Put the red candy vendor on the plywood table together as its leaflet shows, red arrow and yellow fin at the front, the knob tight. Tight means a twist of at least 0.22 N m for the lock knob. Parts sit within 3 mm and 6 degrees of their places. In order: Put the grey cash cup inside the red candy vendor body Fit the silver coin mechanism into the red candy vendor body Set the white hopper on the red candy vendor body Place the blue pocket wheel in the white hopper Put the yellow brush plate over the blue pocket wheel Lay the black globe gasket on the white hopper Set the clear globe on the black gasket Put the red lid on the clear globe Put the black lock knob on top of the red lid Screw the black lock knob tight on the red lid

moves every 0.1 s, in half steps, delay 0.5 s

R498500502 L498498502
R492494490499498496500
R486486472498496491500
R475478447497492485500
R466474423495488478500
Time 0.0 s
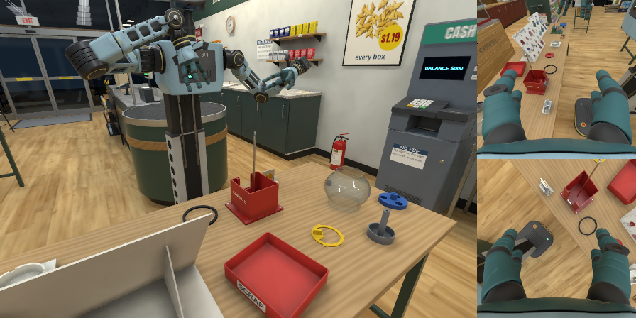C523 R465517476534594498488502401112t519434631i519566631m481566631r481434631e384495444 L545521526432536436433507574112t519566631i519434631m481434631r481566631e537540608

R460484407496486472500
R455504399497486469500
R457530400499484469500
R460550405499484469500
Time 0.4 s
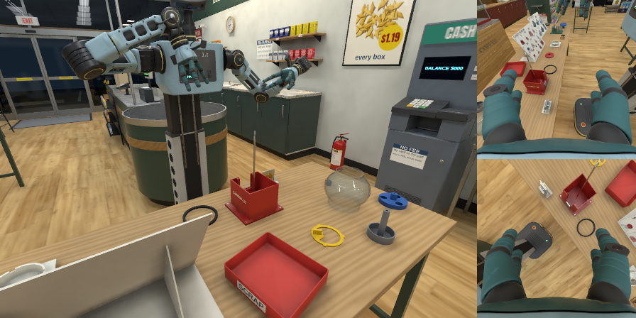C523 R463514471539592498490502400112t519434631i519566631m481566631r481434631e377495446 L546521526432536436433507574112t519566631i519434631m481434631r481566631e537540608

R466566414499486469500
R468576423501488469500
R474572436500490475500
R478558452500492482500
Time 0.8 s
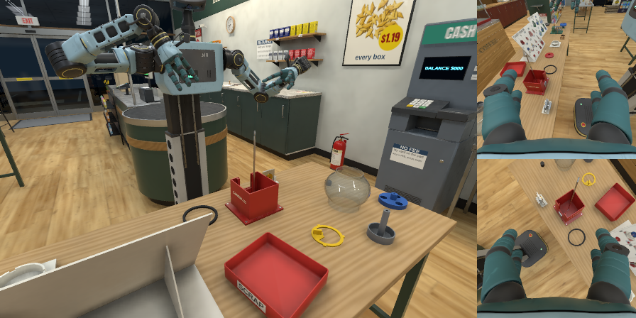C523 R457514456553585501499502400112t519434631i519566631m481566631r481434631e359494456 L545521525432536436433507574112t519566631i519434631m481434631r481566631e537540608

R486536472499496487500
R492518488499498494500
hold
hold
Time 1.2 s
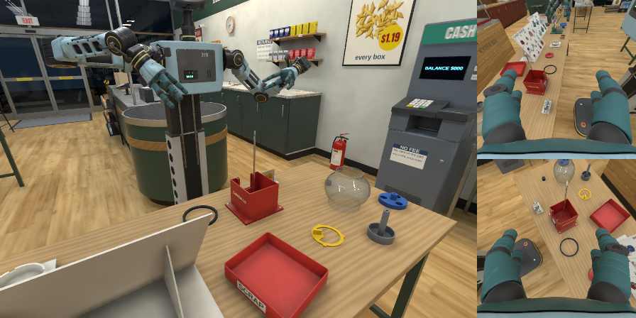C523 R451525440568573507509501400112t519434631i519566631m481566631r481434631e346488469 L545521526432536436433507574112t519566631i519434631m481434631r481566631e537540608

hold
hold
hold
hold
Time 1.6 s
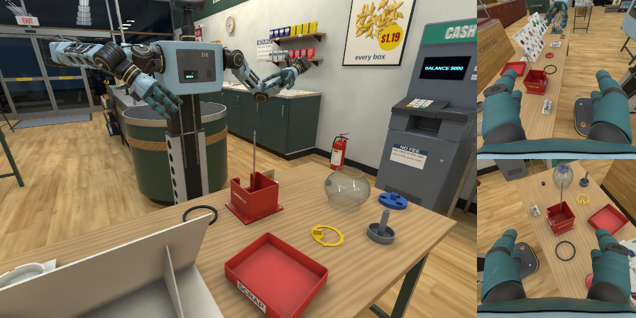C523 R449532435573568509512500401112t519434631i519566631m481566631r481434631e344488471 L545521525432536436433507574112t519566631i519434631m481434631r481566631e537540608

R497496503
hold
R499498504
hold
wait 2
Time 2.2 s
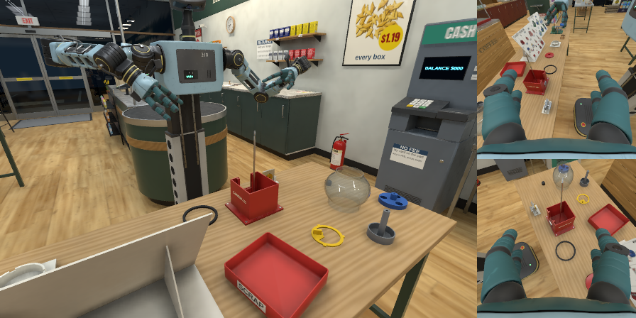C523 R449532435573568509512500401112t519434631i519566631m481566631r481434631e344488471 L545521525432536436433507574112t519566631i519434631m481434631r481566631e537540608

B501501499
B504507491
R500498502 B511516478
B519526463
B526536450
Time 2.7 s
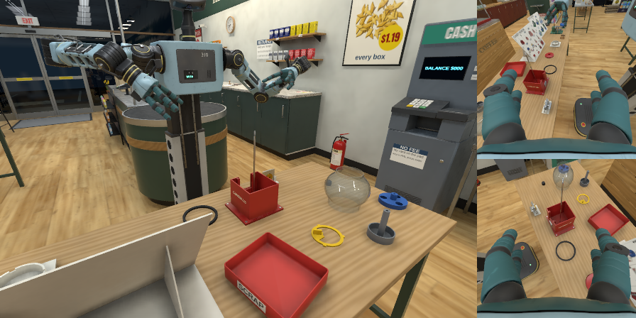C523 R449531435573568509512500401112t519434631i519566631m481566631r481434631e344488471 L545521525432536436433507574112t519566631i519434631m481434631r481566631e537540608

B531543441
B535547434
B538549430
B538549430
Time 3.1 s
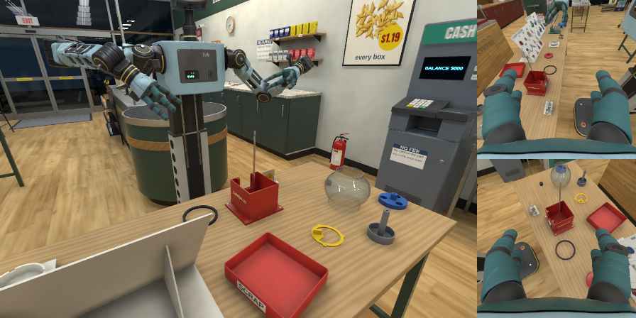C523 R448531435573568505507500400112t519434631i519566631m481566631r481434631e346488474 L548520521430536439437507577112t519566631i519434631m481434631r481566631e542540605

B535547434
B531542440
B526536450
B519527463
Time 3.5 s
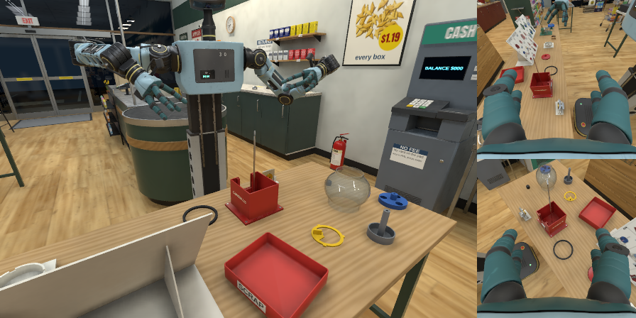C523 R450531434573568492489500401112t519434631i519566631m481566631r481434631e354488490 L564521500419536453452507588112t519566631i519434631m481434631r481566631e571540586

B512517477
hold
hold
hold
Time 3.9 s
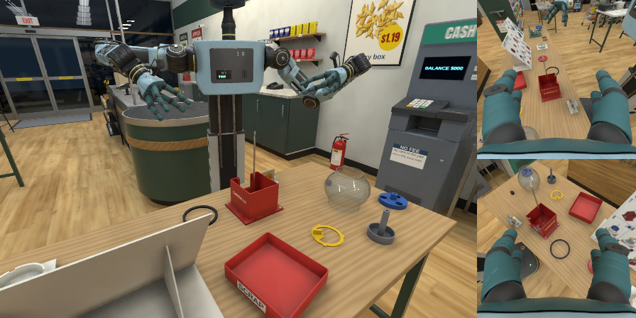C523 R450531433569568478470500405112t519434631i519566631m481566631r481434631e367488507 L575521475412536470470507595112t519566631i519434631m481434631r481566631e599540557

hold
L504502499
hold
hold
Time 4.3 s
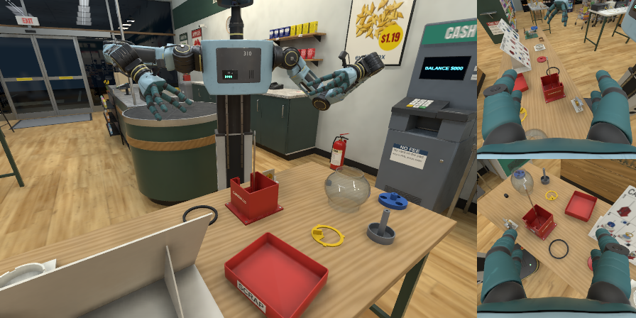C523 R450531432568568474464500407112t519434631i519566631m481566631r481434631e373487513 L577521467410536475476507597112t519566631i519434631m481434631r481566631e608540545

hold
L500500502500498500500t500499500i500501500m500501500r500499500
L506512491502492498500t500488500i500512500m500512500r500488500
L516526477504484499500t500488500i500512500m500512500r500488500
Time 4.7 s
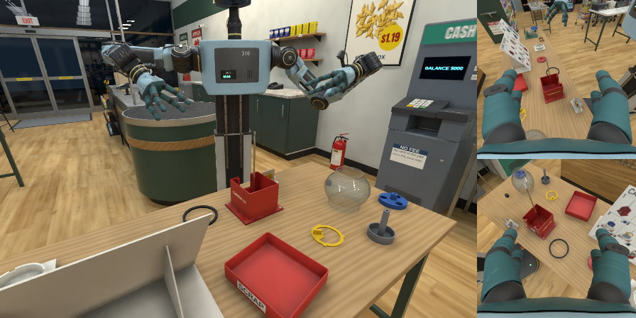C523 R449531432568568474464500407112t519434631i519566631m481566631r481434631e373488513 L576521468410536475476507597112t519566631i519434631m481434631r481566631e608540545

L526544459507472497500t500489500i500511500m500511500r500489500
L532558448507464495500t500489500i500511500m500511500r500489500
L536564441508458494500t500489500i500511500m500511500r500489500
L539566439508456494500t500489500i500511500m500511500r500489500
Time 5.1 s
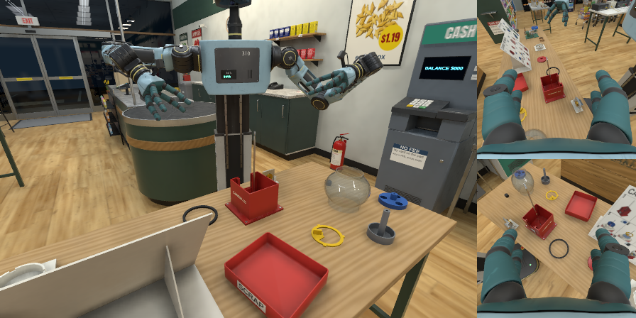C523 R449531433568568474464500407112t519434631i519566631m481566631r481434631e373487513 L577521468410536474475507597112t519565631i519435631m481435631r481565631e608540545

L539566437510454494500t500489500i500511500m500511500r500489500
L539568437510454494500t500489500i500511500m500511500r500489500
L539568437508454492500t500489500i500511500m500511500r500489500
L539568437508456492500t500495500i500512500m500512500r500488500
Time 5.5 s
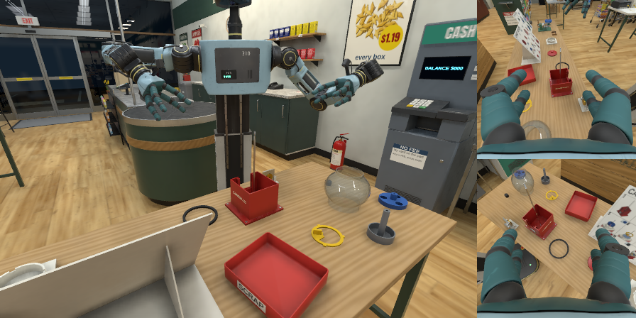C523 R449531432568568474464500407112t519434631i519566631m481566631r481434631e373488513 L581529459417539461459503591083t519549631i519450631m481450631r481550631e606541546

L537568437508456494500t500495500i500505500m500505500r500495500
L538568435508454494500t500496500i500506500m500506500r500494500
L538568435508454494500t500492499i500509498m500509498r500491498
L538566435508454494500t500498499i500502499m500502499r500498499e481518475
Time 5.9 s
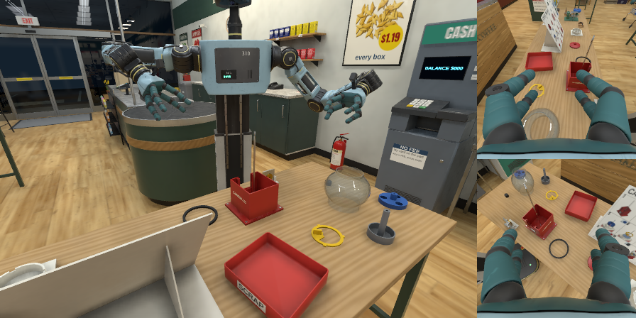C523 R449531432568568474464500407112t519434631i519566631m481566631r481434631e373487513 L589542447431544443436500577056t519535631i519463632m481463632r481537632e604543547

L537568437508454494500i500500499m500500499e477520468
L538568435507454495500t500502500i500498500m500498500r500502500
L538566435507454495500
L538566435509454496500
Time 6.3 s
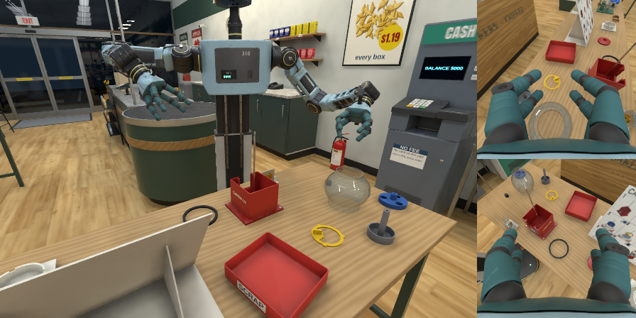C523 R449531432568568474464500407112t519434631i519566631m481566631r481434631e373487513 L597556433453551428416499554038t519527631i519473631m481473631r481527631e602545544

L538566435509454496500
L537564437507456497500e458514435
L528552449505464497500
L518536465505474497500
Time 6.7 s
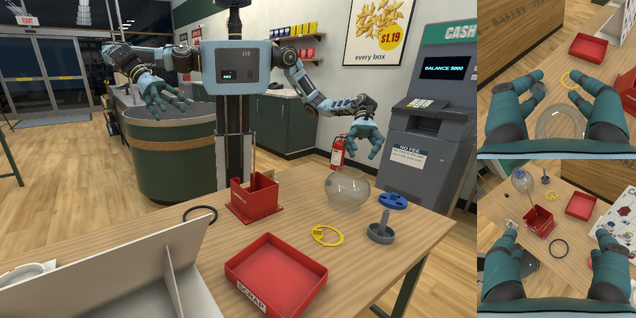C523 R449531432568568474464500407112t519434631i519566631m481566631r481434631e373488513 L603568422473555421405499532037t519527631i519473631m481473631r481527631e599548539

L510520482502484498500
L506508491
L502502498500496500500
hold
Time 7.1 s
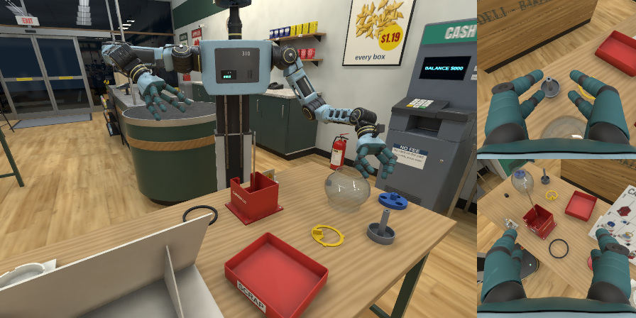C523 R449531432568568474464500407112t519434631i519566631m481566631r481434631e373488513 L611580409495560420400499506038t519527631i519473631m481473631r481527631e594550529

hold
hold
hold
hold
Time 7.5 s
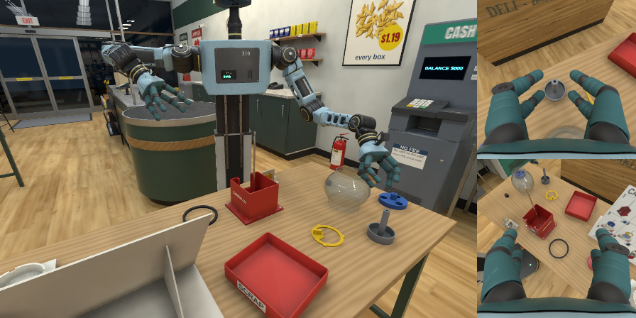C523 R449531432568568474464500407112t519434631i519566631m481566631r481434631e373487513 L613584406502561421400500497038t519527631i519473631m481473631r481527631e590551523

L501498504
hold
hold
L502498502
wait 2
L501516486t500498500i500503500m500503500r500497500
L503536468t500491498i500513497m500513497r500487497
L504554454t500497499i500505499m500505499r500495499
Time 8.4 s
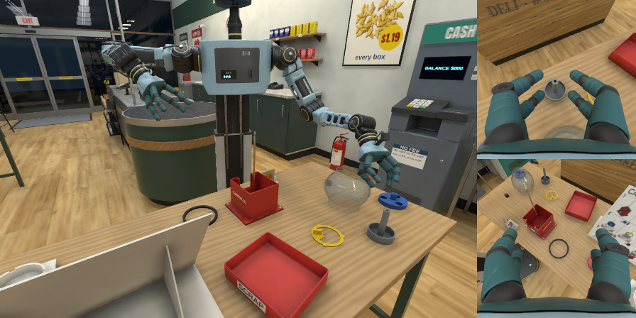C523 R449531432568568474464500407112t519434631i519566631m481566631r481434631e373487513 L613584406503561421400500496038t519527631i519473631m481473631r481527631e589551523

L503564449t500490497i500515496m500515496r500485496
L504558458t500504502i500494502m500494502r500506502
L502546472t500505502i500493502m500493502r500507502
L501528486
L501514496
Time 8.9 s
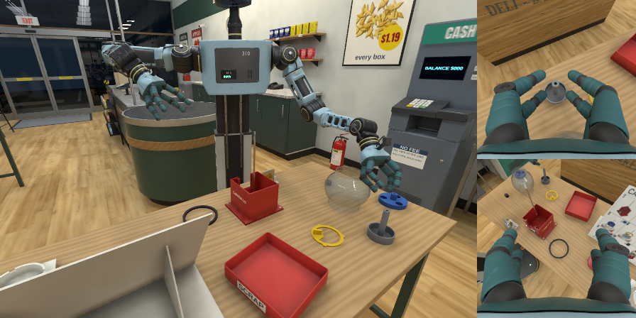C523 R449531433568568474464500407112t519434631i519566631m481566631r481434631e373487513 L613588402503561421400500496026t519522630i519479630m481479630r481521630e589550520

hold
hold
hold
L500500500t500488500i500511500m500511500r500489500
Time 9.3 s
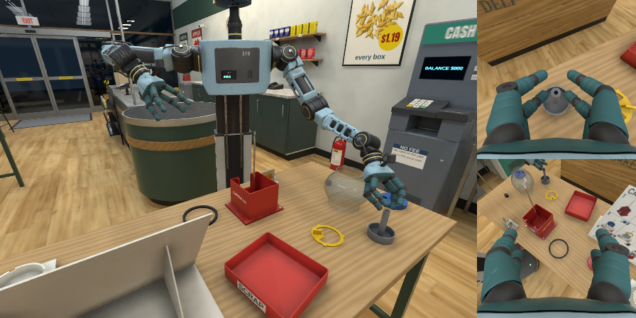C523 R449531432568568474464500407112t519434631i519566631m481566631r481434631e373487513 L614598394503561421400500496030t519524631i519478630m481478630r481522630e587546509

L500502502
L500502502t500488500i500512500m500512500r500488500
Lt500497499i500505499m500505499r500495499
Lt500493497i500510496m500511496r500489496
Lt500489494i500517492m500519491r500481491
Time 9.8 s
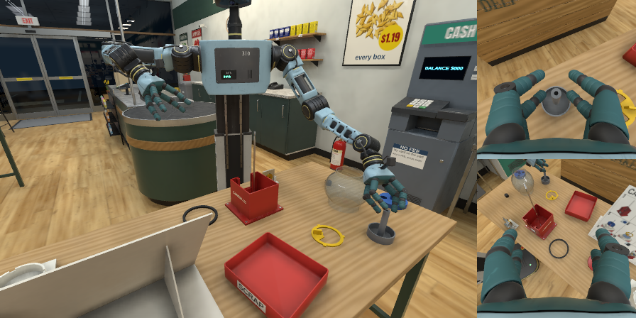C523 R449531432568568474464500407112t519434631i519566631m481566631r481434631e373487513 L614599394503561421400500496033t519525631i519476631m481476631r481524631e587545507

L500500502t500487494i500519490m500523489r500477489
Lt500492496i500513493m500522489r500478489
L502500502
hold
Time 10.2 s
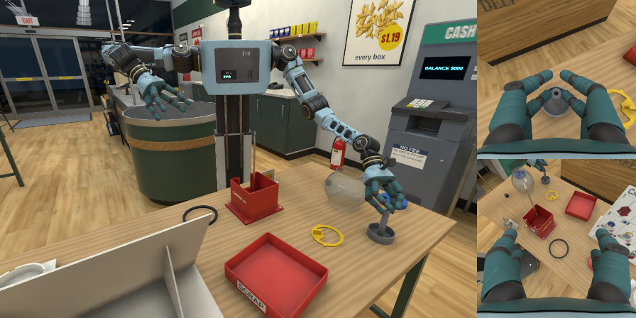C523 R449531432568568474464500407112t519434631i519566631m481566631r481434631e373487513 L614600394503561421400500496009t519512631i519488630m481485631r481515631e587545507

hold
hold
hold
L499478504
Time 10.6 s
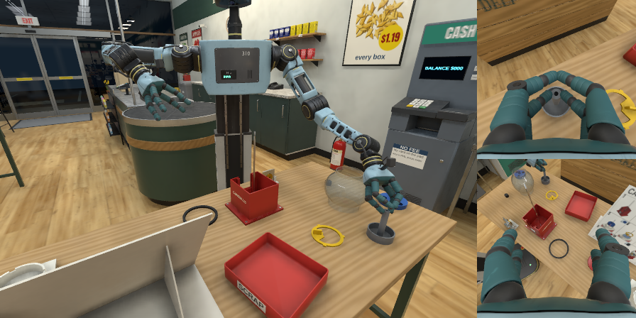C523 R449531432568568474464500407112t519434631i519566631m481566631r481434631e373487513 L614600394503561421400500496000t519506628i519495627m481486631r481513631e586545506

L495450505500502500500e502510519
L479420512500508500500
L460404522500516500500
L444396528500524500500
L436394530500528500500e519506535
L432394529500528500500
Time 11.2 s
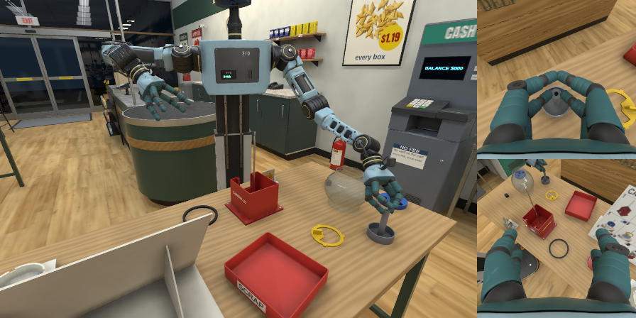C523 R449531432568568474464500407112t519434631i519566631m481566631r481434631e373487513 L614599394503561421400500496000t519506628i519495627m481486630r481513631e587545507

L432392529500528502500
L429392531500528502500
L429392533500530502500e518488502
L426396534500530502500e515488495
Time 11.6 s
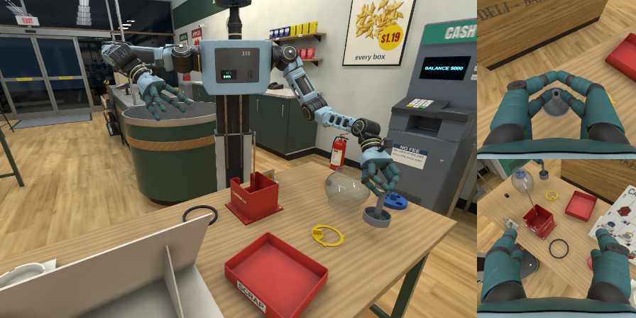C523 R449531432568568474464500407112t519434631i519566631m481566631r481434631e373487513 L608583397497562421400500504000t519506628i519495627m481486630r481513631e589548514

L424398534500530500500e513486487
L420402535500530500500e512484482
L418406537500530502500e509484478
L413410540500530502500e504484474
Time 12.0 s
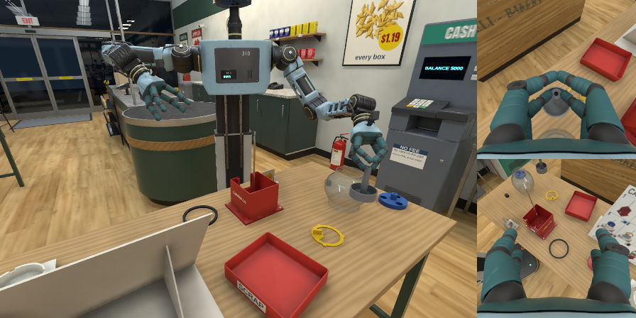C523 R449531432568568474464500407112t519434631i519566631m481566631r481434631e373487513 L595564402484562423402501521000t519506628i519495627m481486630r481513630e593547519

L411414541500530502500e501482469
L406418542500530502500e496482464
L404424544502530502500e493482459
L399430545502530500500e487484458
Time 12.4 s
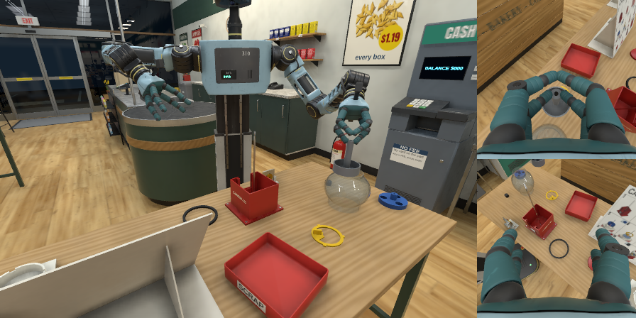C523 R449531432568568474464500407112t519434631i519566631m481566631r481434631e373487513 L581546408471562427407501537000t519506628i519495627m481486630r481513630e595545518

L395438546500530500500e483484457
L390448549500530502500e476488460
L388460550500530502500e472494463
L384474551500530502500e465498465
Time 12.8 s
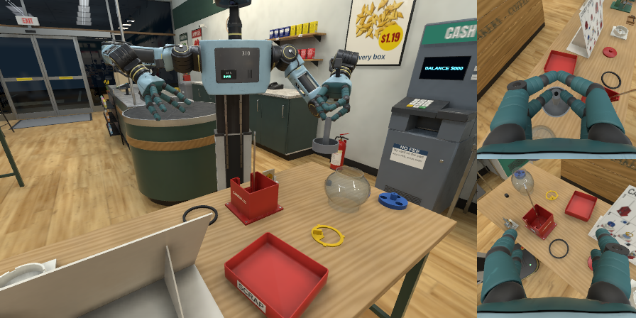C523 R449531432568568474464500407112t519434631i519566631m481566631r481434631e373487513 L565530416459561433415501553000t519506628i519495627m481486630r481513630e596543513

L383486553500530502500e462502471
L383492553500530502500e459504474
L392498549502528502500e460504478
L424514536500520500500e471510491
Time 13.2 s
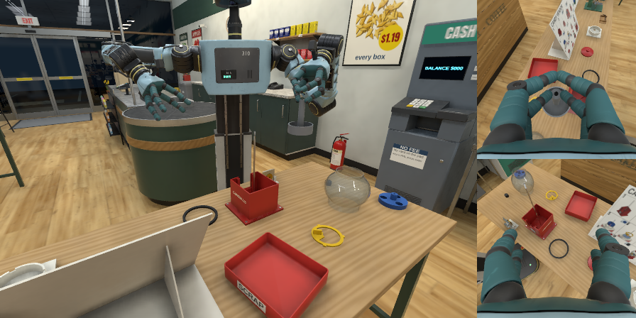C523 R449531432568568474464500407112t519434631i519566631m481566631r481434631e373487513 L546519424448562441426501567000t519506628i519495627m481486630r481513630e593540506

L458528521500512500500
L485526511
L497514505
hold
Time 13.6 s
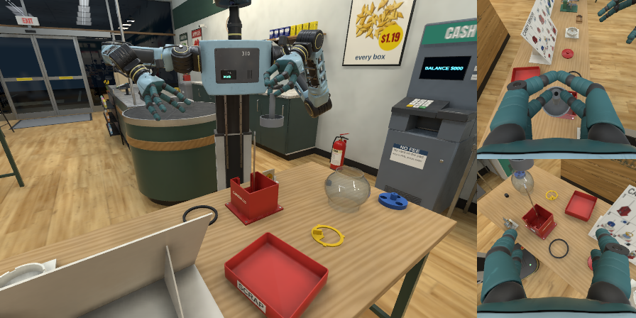C523 R449531432568568474464500407112t519434631i519566631m481566631r481434631e373487513 L522516434437562453440501580000t519506628i519495627m481486630r481513630e585540500

hold
hold
hold
hold
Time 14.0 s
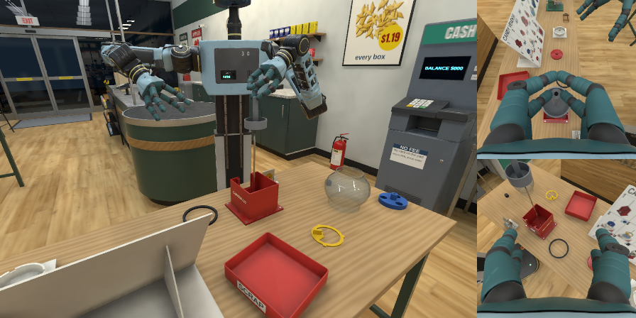C523 R449531432568568474464500407112t519434631i519566631m481566631r481434631e373488513 L514520438434562457446501584000t519506628i519495627m481486630r481513630e583542501

hold
hold
L501500504
hold
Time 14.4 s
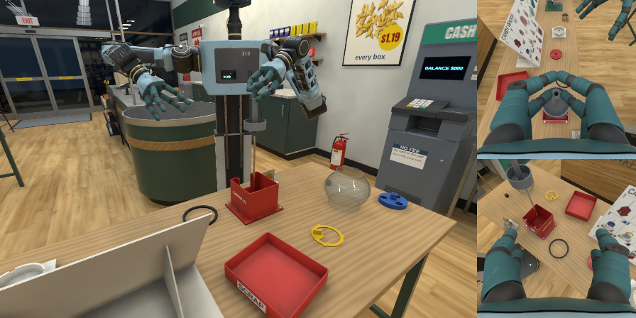C523 R449531432568568474464500407112t519434631i519566631m481566631r481434631e373488513 L514521438434562458446501584000t519506628i519495627m481486630r481513630e583543501

hold
hold
hold
hold
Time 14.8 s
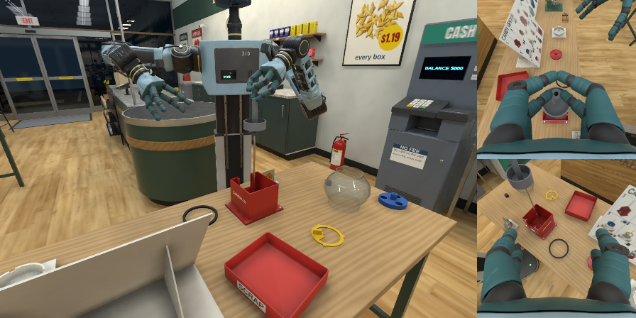C523 R449531432568568474464500407112t519434631i519566631m481566631r481434631e373488513 L514521438434562458446501584000t519506628i519495627m481486630r481513630e583543501

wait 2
L502500502500500502500
L504504501
L504508499499500504500
L507510497
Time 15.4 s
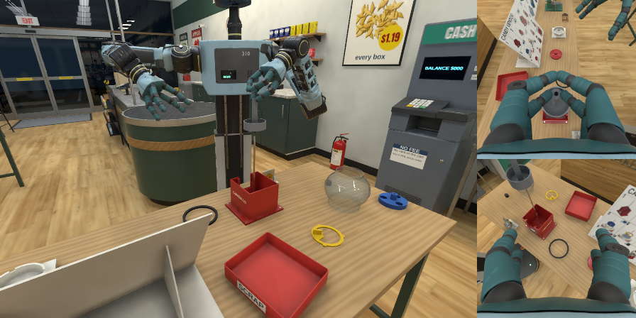C523 R449531432568568474464500407112t519434631i519566631m481566631r481434631e373488513 L514521438434562458446501584000t519506628i519495627m481486630r481513630e583543501

L504510499
L504510501
L502510502
L502510502
L502510502
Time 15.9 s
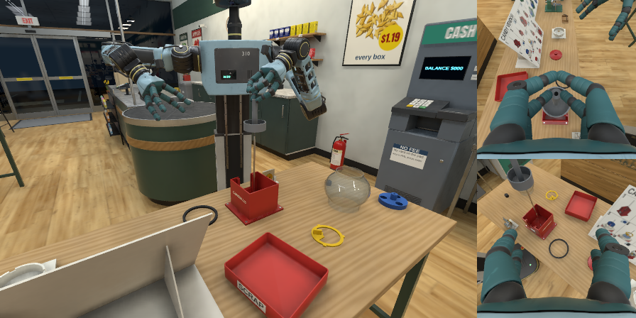C523 R449531432568568474464500407112t519434631i519566631m481566631r481434631e373488513 L514522437433561458446500584000t519506628i519495627m481486630r481513630e583543502

L502510502
L502508502
hold
hold
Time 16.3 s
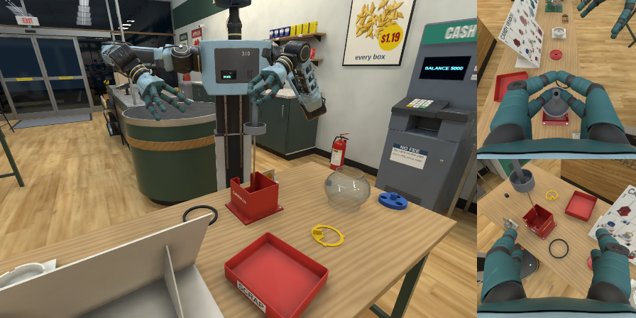C523 R449531432568568474464500407112t519434631i519566631m481566631r481434631e373488513 L514524437433560458446500584000t519506628i519495627m481486630r481513630e584544504

hold
L503522505
L503550505e500520535
L503582503e500530553
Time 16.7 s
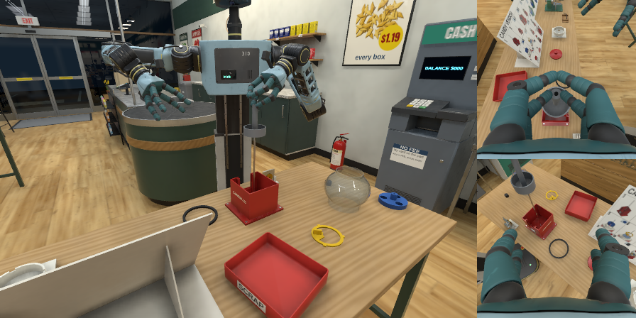C523 R449531432568568474464500407112t519434631i519566631m481566631r481434631e373488513 L514526437433560458446500584000t519506628i519495627m481486630r481513630e584545505

L503602503e502532562
L503616503e504530564
L501618504e500526562
L501618504e497520557
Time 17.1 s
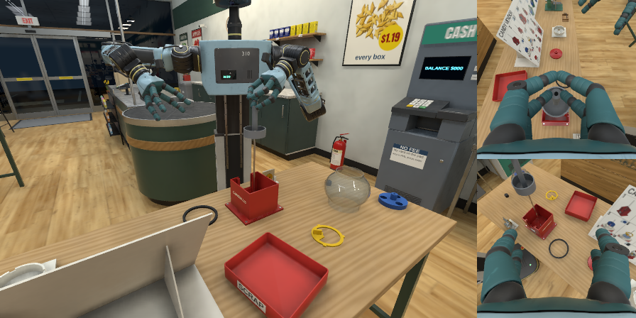C523 R449531432568568474464500407112t519434631i519566631m481566631r481434631e373488513 L514528437433561457446500584000t519506628i519495627m481486630r481513630e584546506

L501616504e497516551
L503616503500500500500e494514544
L503618503e490514537
L503618503e487512530
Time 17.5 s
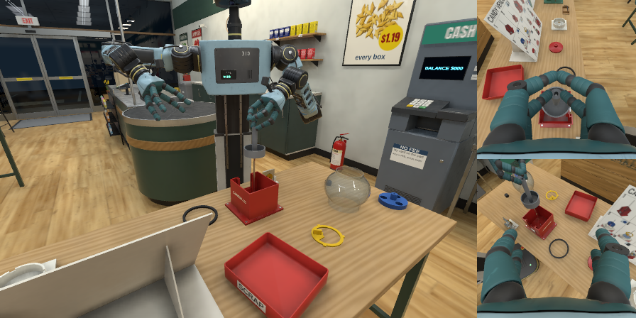C523 R449531432568568474464500407112t519434631i519566631m481566631r481434631e373488513 L514547437432560458447500585000t519506628i519495627m481486630r481513630e585551516

L503616503498500500500e486510524
L502610502e484508515
L502598502e484508509
L502572502
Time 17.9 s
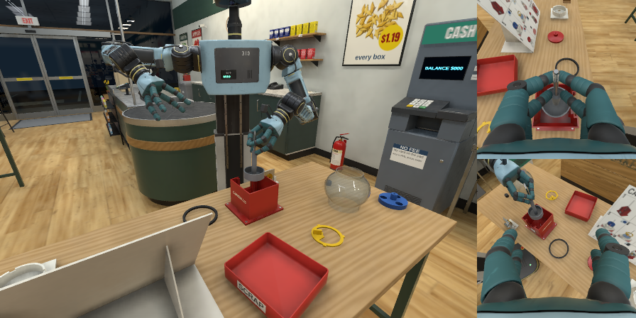C523 R449531432568568474464500407112t519434631i519566631m481566631r481434631e373487513 L514569437432560458447499585000t519506628i519495627m481486630r481513630e584554526

L502546502
L502522502
hold
L503502503
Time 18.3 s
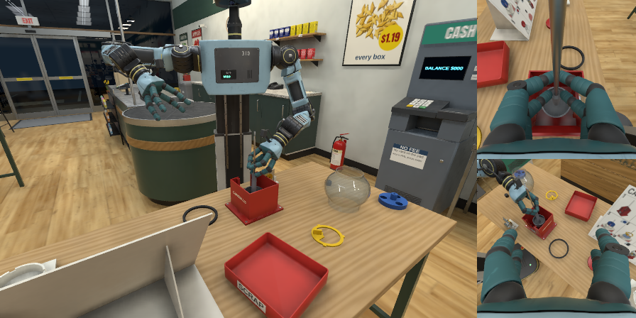C523 R449531432568568474464500407112t519434631i519566631m481566631r481434631e373487513 L514590437432560458447500585000t519506628i519495627m481486630r481513630e581556531

hold
hold
L502500502
hold
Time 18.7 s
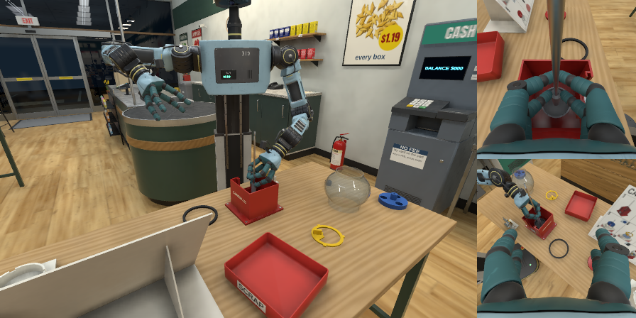C523 R449531432568568474464500407112t519434631i519566631m481566631r481434631e373488513 L514598437432560458447500585000t519506628i519495627m481486630r481513630e580557531

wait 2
Lt500494497i500511494m500521490r500480490
Lt500501499i500502498m500512494r500489494
Lt500512502i500488502m500497499r500503499
Lt500517503i500480504m500489501r500511501
Lt500515503m500488501r500512501
Lr500510501
Lm500496500r500504500
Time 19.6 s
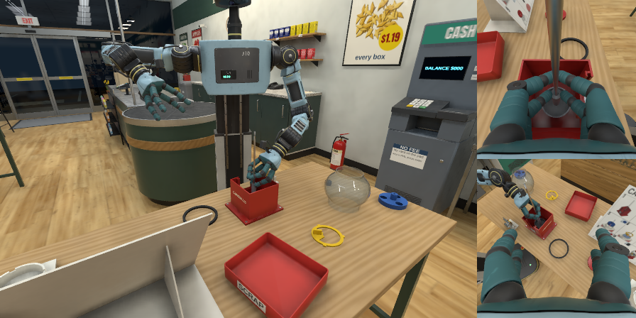C523 R449531432568568474464500407112t519434631i519566631m481566631r481434631e373488513 L514598437432560457447500585000t519507628i519495627m481486630r481513630e580557531

Lr500501500
hold
L502498500m500501500
hold
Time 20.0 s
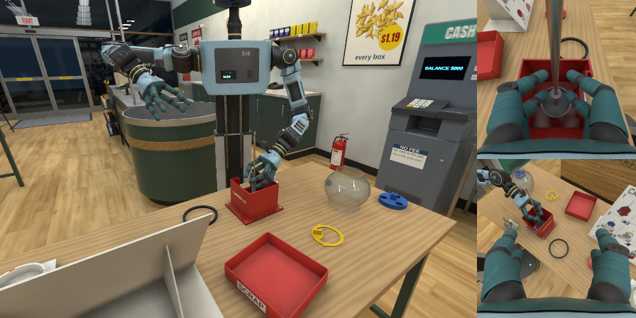C523 R449531432568568474464500407112t519434631i519566631m481566631r481434631e373488513 L514598437432560458447500585029t519523631i519478631m481477631r481523631e580557531

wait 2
R520510513501494504500t500508500i500492500m500492500r500508500 L512482511
R537524525502490509500t500512500i500488500m500488500r500512500 L525466518
R561542539503482515500t500511500i500489500m500489500r500511500 L537450525
R577552548504478519500t500511499i500489499m500489499r500511499 L545440529
R586560555503474523500t500511500i500489500m500489500r500511500 L552432532
